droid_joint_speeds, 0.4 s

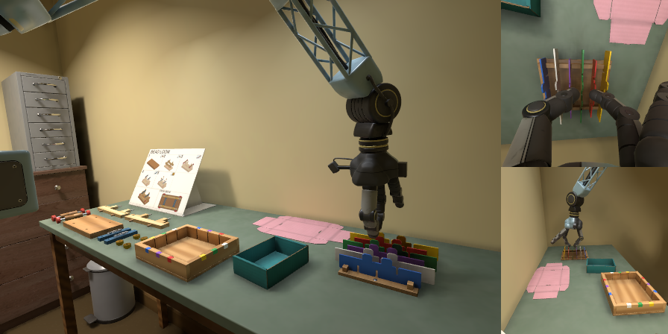R joints 33 53 -3 87 9 36 -37, 708 -436 892, 10 -1 -99, 99 -8 10, 16, tips 0 -21 176, 30 125 157, 0 19 178, -30 125 157. Torso joints 581. Base. Camera 47 -538 1122, 82 56 -13, 55 -83 -5

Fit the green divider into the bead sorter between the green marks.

[0.00, 0.03, 0.00, 0.00, 0.00, -0.03, 0.00, 0.93, 0.000, 0.004, -0.002, 0.000, 0.000, 0.000, 0.000, -0.008, -0.004, 0.000, 0.000, 0.000, 0.000, 0.000, 0.000, 0.000]
